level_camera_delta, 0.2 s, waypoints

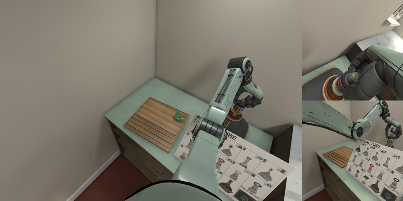R 514 556 514, 0 100 1, 96 0 -28, 44, tips 19 23 149, 31 86 150, 8 87 150, -13 51 67. Base. Camera 819, 0 72 69, 100 0 0

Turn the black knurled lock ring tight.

R499499500499527501485t502519497i499490498m500492498r500500500 B500500500
